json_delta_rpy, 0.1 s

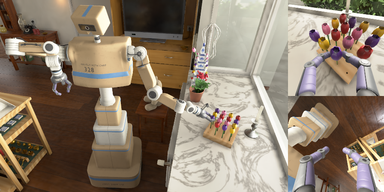R 245 -205 434, -15 -5 -99, 62 -78 -5, 36, tips 0 -27 146, 0 26 147. L 144 817 144, -17 81 -56, 98 21 0, 25, tips 0 22 145, 0 -20 146. Base. Camera 1269 385 1110, -82 -5 -56, -5 100 -2

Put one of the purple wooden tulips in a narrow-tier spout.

{"right": {"grip": 0.28}, "left": {"position": {"x": 0.2, "y": -0.2, "z": 2.8}, "grip": 0.08}}
